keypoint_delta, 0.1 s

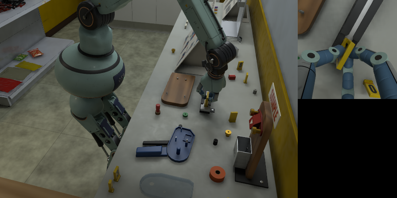R 250 645 838, 3 95 31, 97 4 -24, 2, tips 0 -14 146, 6 4 145, -5 4 146. Base. Camera 704, 0 62 79, 100 0 0

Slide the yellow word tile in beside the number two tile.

R501502503487500504512501498t500521488i479486483m524485480 B500500500
